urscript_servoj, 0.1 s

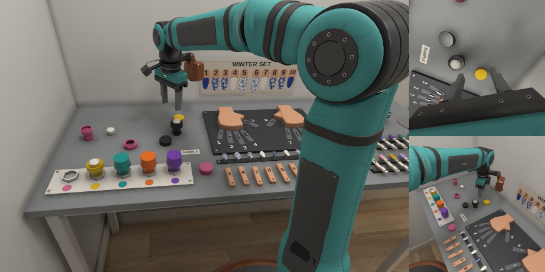R joints -38 4 103 1 74 75, 551 388 92, -1 0 -100, 61 79 0, 57. Camera -226 234 527, 81 3 -59, 8 -100 5
servoj([-0.6652, 0.0672, 1.7914, 0.0103, 1.2862, 1.3148])
rq_move(122)

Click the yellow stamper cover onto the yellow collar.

servoj([-0.6143, 0.1075, 1.8195, 0.0009, 1.2164, 1.1595])
